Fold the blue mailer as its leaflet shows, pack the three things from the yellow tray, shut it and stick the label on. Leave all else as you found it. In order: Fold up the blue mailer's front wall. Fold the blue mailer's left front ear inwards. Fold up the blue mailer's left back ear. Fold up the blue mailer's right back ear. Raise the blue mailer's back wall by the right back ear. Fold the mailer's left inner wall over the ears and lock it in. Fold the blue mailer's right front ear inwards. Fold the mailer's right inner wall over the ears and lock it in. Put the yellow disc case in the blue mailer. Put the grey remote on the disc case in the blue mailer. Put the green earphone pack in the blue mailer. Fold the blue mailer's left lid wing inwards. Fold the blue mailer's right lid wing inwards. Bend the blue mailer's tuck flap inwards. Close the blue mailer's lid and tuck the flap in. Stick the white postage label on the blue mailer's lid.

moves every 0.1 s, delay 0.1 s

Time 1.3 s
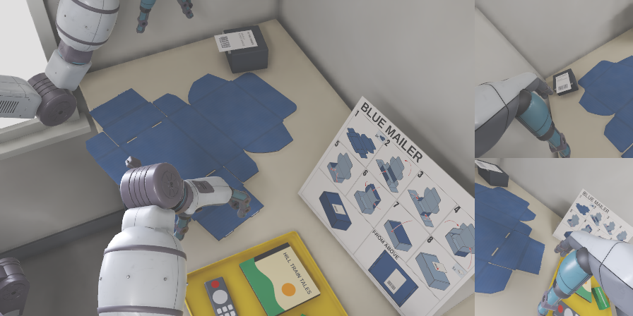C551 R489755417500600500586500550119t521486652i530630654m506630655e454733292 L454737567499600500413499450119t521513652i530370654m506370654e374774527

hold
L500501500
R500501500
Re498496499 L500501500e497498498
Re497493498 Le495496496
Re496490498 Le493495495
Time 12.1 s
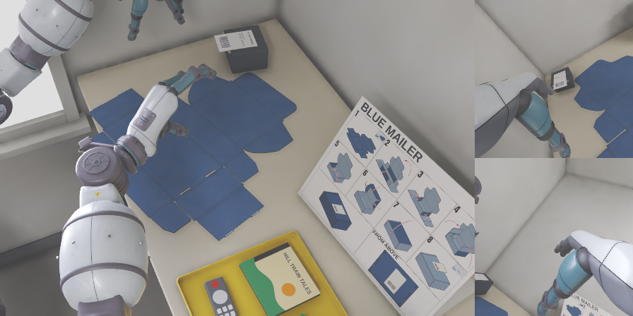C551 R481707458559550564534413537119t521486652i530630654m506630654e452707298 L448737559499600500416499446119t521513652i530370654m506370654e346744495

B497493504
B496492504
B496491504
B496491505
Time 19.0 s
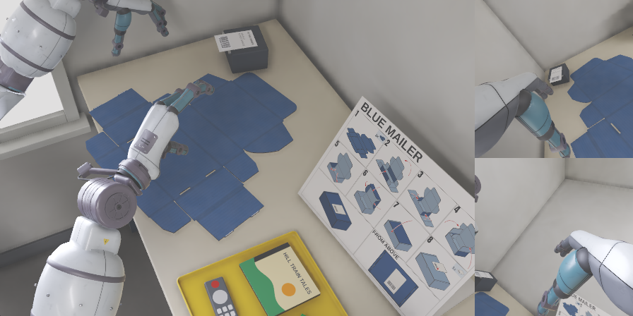C551 R480708446553550568530413540119t521486652i530630654m506630655e410759303 L439738545499600500420499439119t521513652i530370654m506370654e343744473

hold
hold
B499499500
B497494500
B493485500
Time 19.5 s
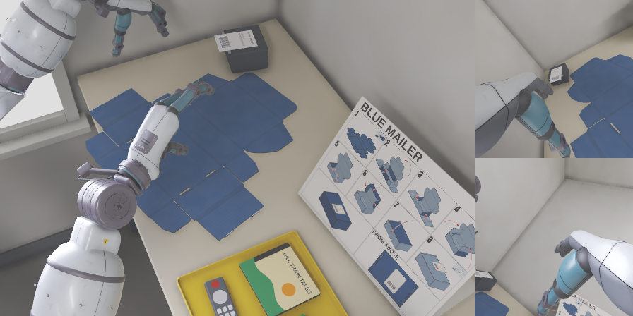C551 R480708446553550568530413540119t521486652i530630654m506630654e410759302 L439738544499600500420499439119t521513652i530370654m506370654e343744472

B489477500
B486472500
B485470500
B487473501
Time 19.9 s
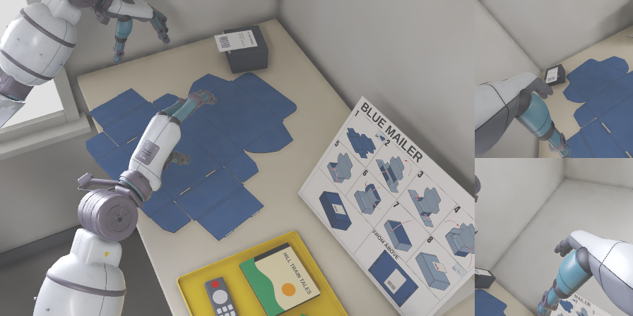C551 R482708436553550568530413540119t521486652i530630654m506630654e412759291 L441737534499600500420499439119t521513652i530370654m506370654e345744461

B490480501
B495489500
hold
hold
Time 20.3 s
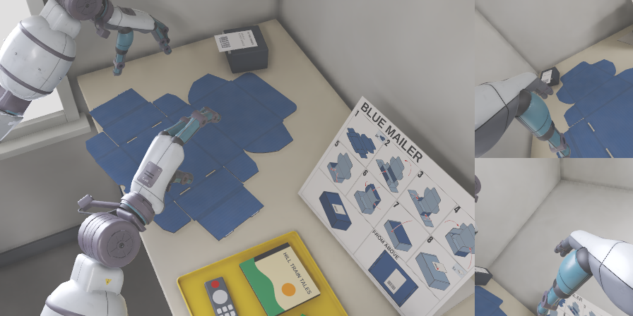C551 R484707427553550569530413540119t521486652i530630654m506630654e414758284 L443737526499600500420499439119t521513652i530370654m506370654e347744454

hold
hold
hold
hold
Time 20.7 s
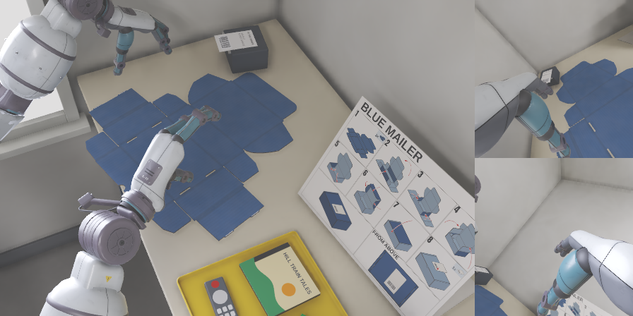C551 R484707429553550568530413540119t521486652i530630654m506630654e414759285 L443737527499600500420499439119t521513652i530370654m506370654e347744455

hold
hold
hold
hold
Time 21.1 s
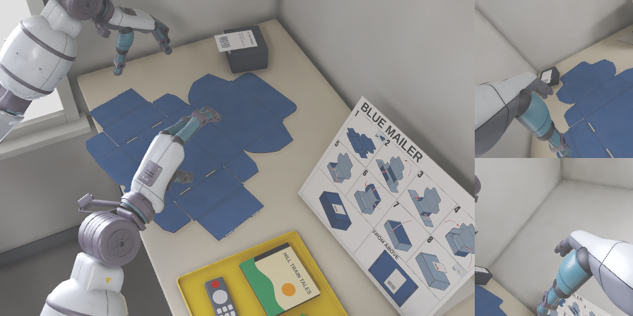C551 R484708429553550568530413540119t521486652i530630654m506630654e414759285 L443737527499600500420499439119t521513652i530370654m506370654e347744455

hold
Li498500500m500510500
Li496500500m500537493
Li493500499m501565468
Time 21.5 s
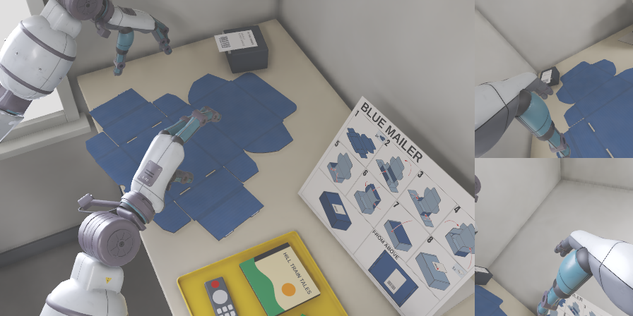C551 R484707428553550568530413540119t521486652i530630654m506630654e414759285 L443737527499600500420499439116t521514652i528371654m506384654e347744454

Li494500499m502561450
Lm503537448
hold
Li499500500
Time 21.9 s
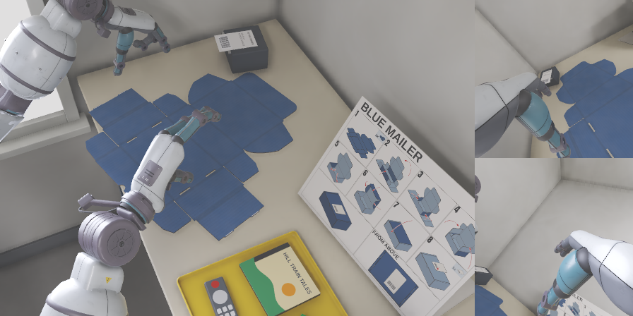C551 R484707428553550568530413540119t521486652i530630654m506630654e414759285 L443737527499600500420499439085t521514652i522371653m508445597e347744454

Lm501500496
hold
Lm500500499
Ri498500500m500490500
Ri496500500m500464492
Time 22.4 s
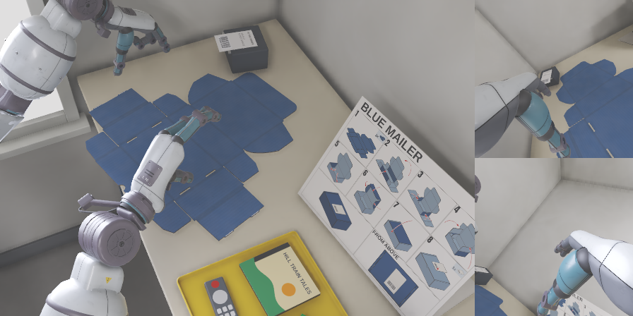C551 R484707428553550568530413540119t521486652i530630654m506628655e414759285 L443737527499600500420499439085t521514652i522371653m508446593e347744454

Ri493500499m501436468
Ri494500499m502440448
Rm503463449
Rm502487469
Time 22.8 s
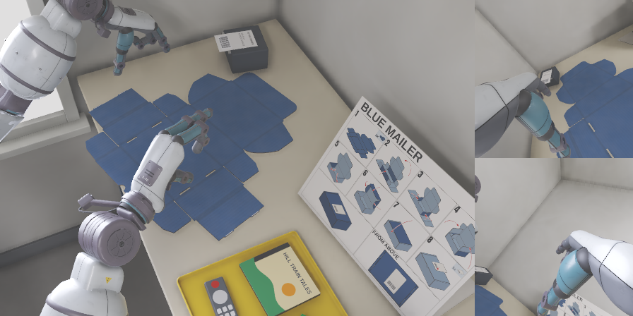C551 R484707428553550568530413540087t521486652i522629653m508558606e414759285 L443737527499600500420499439085t521514652i522371653m508446593e347744454

Ri499500500
Rm500499496
hold
Rt500502500i500491502 Lt500498501i500508502
R502499504498500502500t500505501i500488502 L502500503499502501500t500495501i500512502
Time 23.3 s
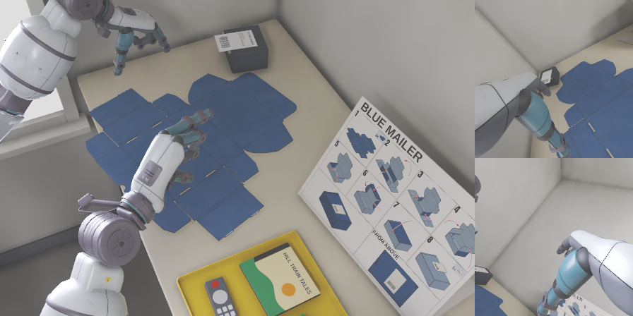C551 R484707428553550568530413540084t522487652i522628653m508555593e414759285 L443737527499600500420499439084t521514652i522372653m508446593e347744454

R505499509495499503500t500508501i500486501 L504500506499504502500t500492501i500514501
R510498516491498506500t500509501i500489500 L508502511498506503500t500490501i500512500
R514499522487498509500t500510500i500495500 L511508514497508504500t500488501i500505500
R516497526484498511500t500511500i500495500 L512517516497509505500i500504500
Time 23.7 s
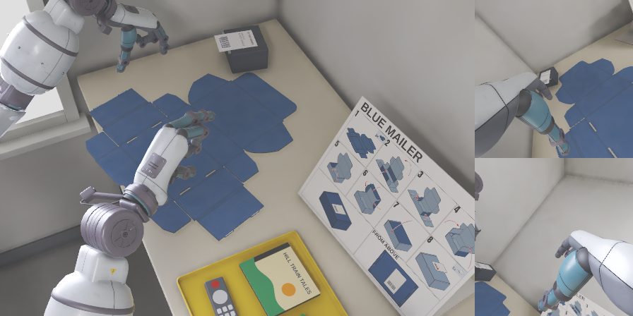C551 R486707433549558565534419547067t522496653i522612654m508555593e428753289 L444738529496600498417495444068t522505653i522388654m508446593e349739459

R517498528482497511500i500498500 L512526516497510505500i500504500
R517497528482497511500t500506501i500489500m500500499 L510537513497508504500t500498498
R517497528482497512500t500502500i500498500m500499500 L508543511498506503500t500500499
R516498528483497512500t500502500i500498500 L506548509499505502500t500497499
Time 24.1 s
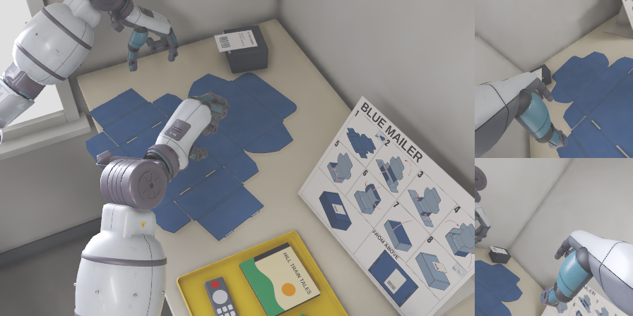C551 R493708444535581547545442568053t522506654i522604655m508555592e450739303 L449752536487599494411486456058t522497653i522392654m508446593e351735463

R516501528483497511500t500502500i500504500m500500501 L505548508499505502500t500496500
R515511527484497510500 L505545506499504501500t500497500i500503500
R514523525485498510500 L504541504499503501500t500497500i499500500
R513539522486498509500 L502534503i500499500
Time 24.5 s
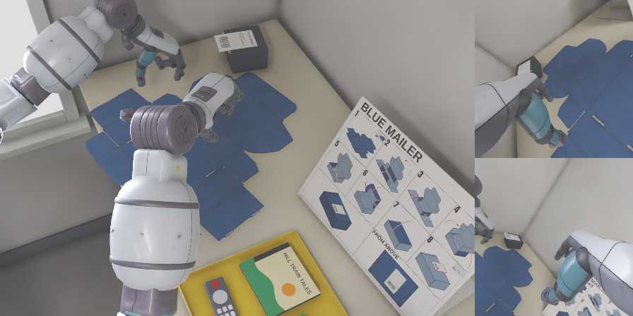C551 R499711453522593530548463579053t522507653i522608655m508554593e461728319 L451768538484599493409483462054t522494653i522393654m508446593e352735463

R512547521488498508500 L501526501500501500500
R512553520489498508500 L500518500
R511555520489499508500 L500513500
R512555520488499507500 L500508501
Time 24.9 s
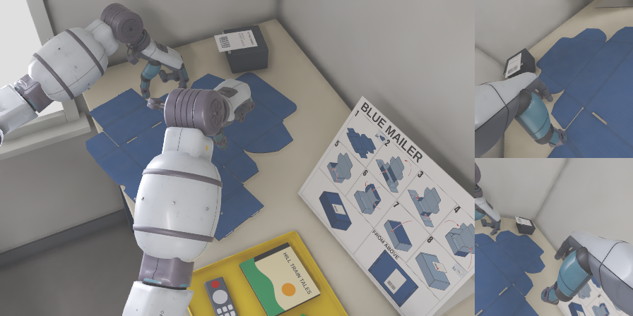C551 R503731461510599513549484585053t522508654i522608655m508554593e461726330 L451778539484598493409482463053t522492653i522392654m508446593e352736462

R511555520488498507500 L500505500
R511556521488498507500 L499505500
R512556521489498507500
R511554519490499506500
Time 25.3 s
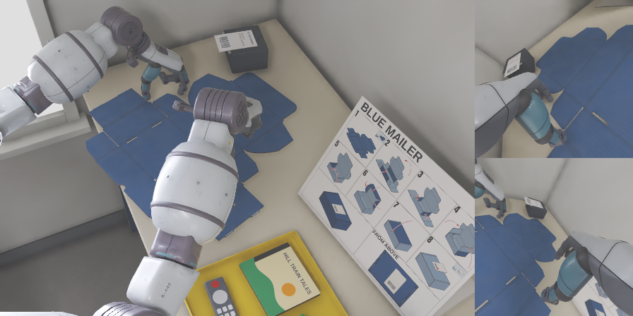C551 R507753468499600496548504588053t522508654i522608655m508554593e459723344 L451779539485599494409484463052t522492653i522393654m508446593e351736462

R509550516492499505500 Li499498500
R506543512495499503500
R504534507497500501500
R502525503
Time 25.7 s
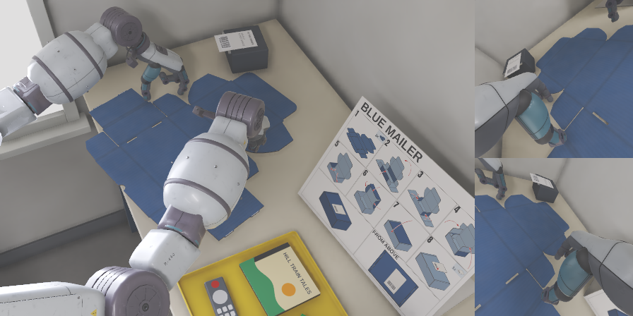C551 R510772473491598485546517587053t522508654i522608655m508554593e456720355 L451779539485599494408484463052t522492653i522393654m508446593e351737462

R501517501 Li499497500
R501510501
R500505501 Li500496501
R500505501
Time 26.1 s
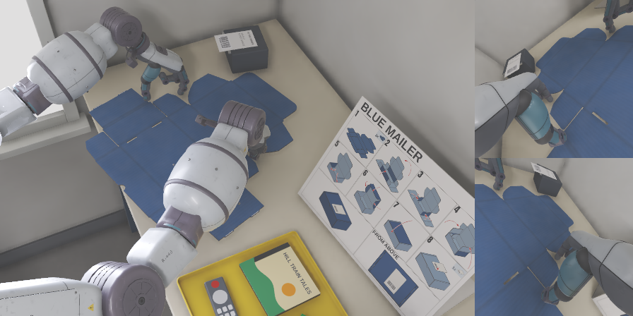C551 R511777473492599485546517587053t522508654i522607654m508554593e455721356 L451779538485599494408484463052t522492653i521392655m508446593e351736462

hold
Ri500502500
hold
Li499496499
hold
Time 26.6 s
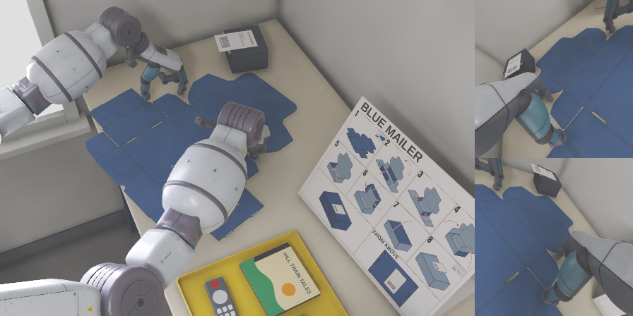C551 R510778473493599486546516587053t522508654i521607654m508554593e455721355 L451779538486599494408484463052t522492653i521392655m508446593e351737462

Ri500503501 L500504501
R500503500 L500503500
R499503499i500504500 L498503499
R497503496 L497503498
R495503493i500504499 L497503496
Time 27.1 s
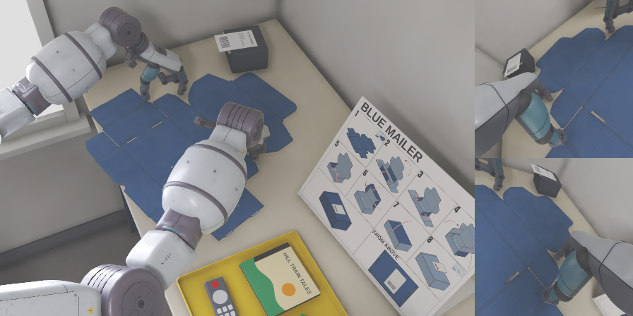C551 R510778473493599486546516587054t522508654i521610655m508554593e455722354 L450779538485599494408484463054t522492653i520389654m508446593e350737461

R493503490499502501500i501502500 L497503494500502502500
R491503486499503501500 L499503492500504502500i501502500
R490502482499504501500i501497501 L501503492499505501500i502504500
R490503480498506501500i501495501 L503503491499506501500
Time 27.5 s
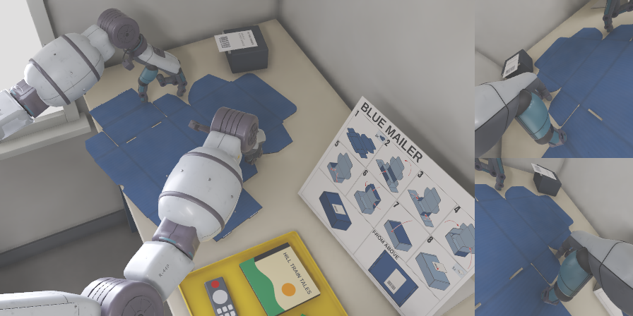C551 R506778468492599486549516586056t522508654i521614654m508554593e454727348 L450779536485599495407484467054t522492653i520389654m508446593e349739460

R491503479498507501500i501494500 L505502491499507501500i503504500
R490503478499507501500i501493500 L506503491499507502500
R490503479499506501500i500494500 L506503491499506501500i502502501
R491503481499506501500 L505503492500506501500i501501501
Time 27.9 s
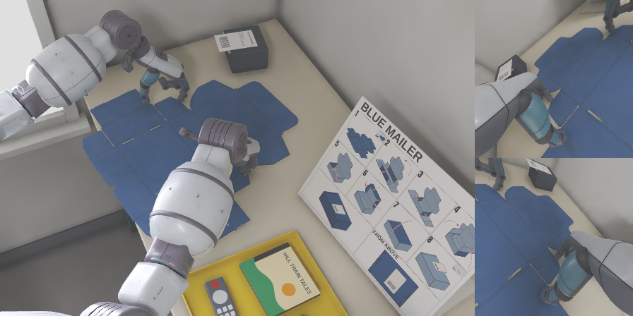C551 R502778459491599487558516580053t522508654i522608654m508554593e453732339 L452779532484599496404484476052t522492653i522393654m508446593e350738461

R493503486498505501500i500497500 L504503493500505501500
R495504490i500497500 L503504495
R497504494499502501500 L502504497499502501500i500499500
R498504496499501501500i500498500
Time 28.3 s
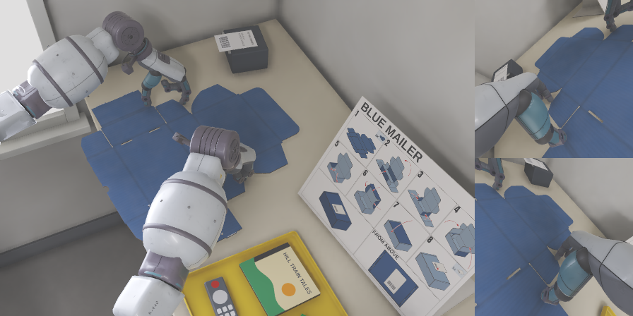C551 R500778456490599487561516578053t522508654i522607654m508554593e451734335 L453779531484599497404484479051t522492653i522394655m508446593e350738460

Li500498500
Li501497500
hold
R501503499 L500503499t499497500i500502500
R501499499i500498501 L500499499t500495498i500506494
R500495499 L500495499t500492492i501509488
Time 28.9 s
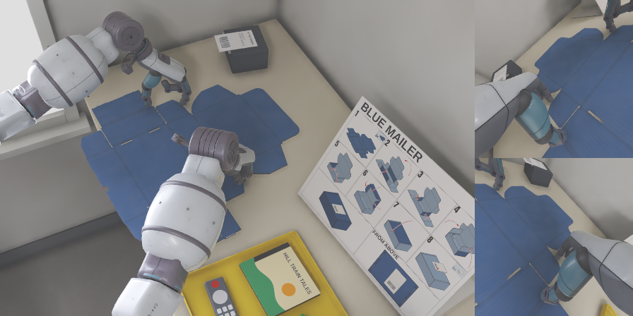C551 R500778456490599487561517578053t522508654i522607655m508554593e452734334 L453779530484599497403483480046t522488652i521398651m508446593e350738460

R498489500499498501500 L497488495500499499500t502489485i503510484
R495483503500495500500 L491483489501498496500t503490485i500499501
R489484505501491500500i500501500 L482486477503497493500t501493498i501506498m500500499
R484489506502487500500i500502500 L476491468504495490500t500498497i501504493m501500500
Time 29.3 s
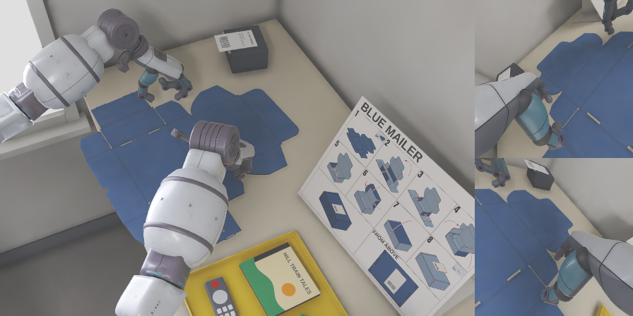C551 R497772457491599487554516583052t522508654i522607655m508554593e453733335 L449773524491600499403491476030t524476640i523406644m508446592e345743457

R481494508503484500500 L470497458505494487500t500500496i502505489
R479498509503481500500 L466501453506493485500m500500501
R478500510503480500500 L463504449506492484500t501501497e430537447
R477501509503480500500 L463504448506492483500t501500498e428530444
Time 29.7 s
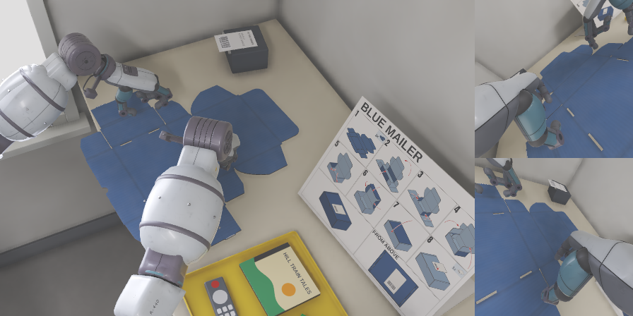C551 R490771460494599488533513593053t522508654i522608655m508554593e453733334 L438772509509599507406511468029t524476635i524408635m509446593e322759438

R478500510504480500500 L463504448507493483500t500500498e425522444
R477501510503480500500 L464505448506493483500e427515440
R478502510503480500500 L464506448506492483500e426508440
R478500511503480500500 L465505449506492483500e430501437
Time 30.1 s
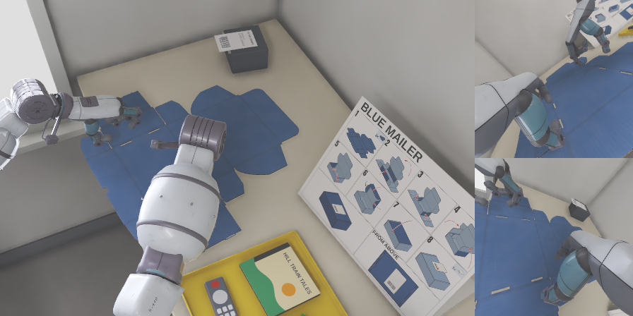C551 R480770465499600492502508600053t522508654i522608655m508554593e454732335 L423773486533592520417539460029t524476633i524408635m508446593e293766415

R478502510503479500500 L467508452506493484500e435495441
R478500510504480500500 L473510458506494486500e445491449
R479503509503481500500 L481517469504496489500e460490462
R481506509503483501500 L490523480503497492500e477493470
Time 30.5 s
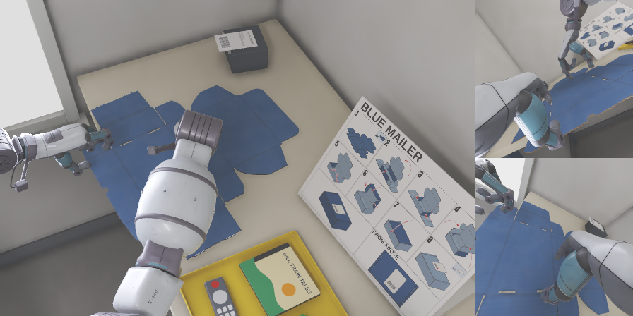C551 R472771469501600496477504597053t522508654i522608655m508554593e453731338 L414776473546584528428554457029t524476633i524408635m508446593e271763394

R486508508502486501500 L498525492
R489516505501490501500 L503527498
R494518503501495500500 L504520502
R497518501501498500500 L503514502500500500500
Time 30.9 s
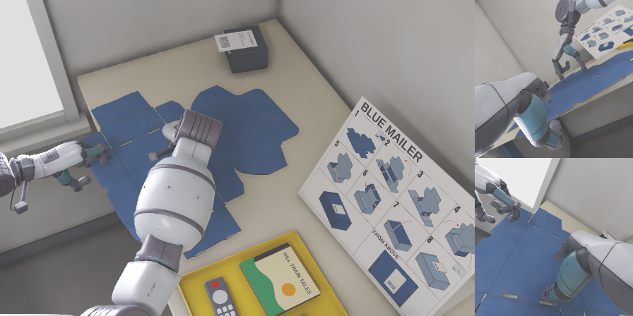C551 R468776472501600499463501593053t522508654i522608655m508554593e452731341 L415786471549582530430557457029t524476633i524408635m508446593e270763390

R499516499 L501507501
R500512499
R501507500
R500508500i499501499
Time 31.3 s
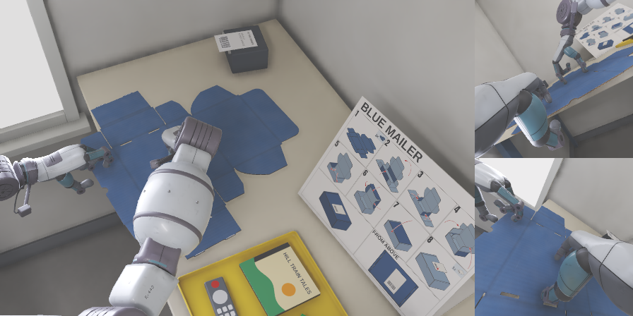C551 R468779471500600500462500593053t522508654i522607655m508554593e451733341 L415787471549582530431558457029t524476633i524408635m508446593e270763390

hold
Rt500505500i500497500m500500498
Rt501509500i501493501m500499496
Rt500507500i500495501
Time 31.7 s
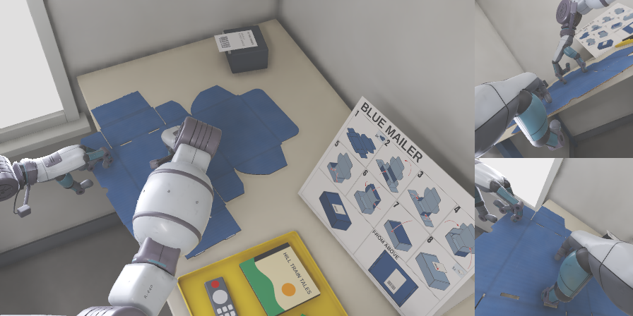C551 R467779472500600500462500593051t521508653i521606655m508554591e450733341 L415787471549582530430557457029t524476633i524408635m508446593e270763390

Rt500505500i500497500m500500496
Rt500502500i500498500m500500496
Ri500499500
Rt500501500i501500500 L502499502
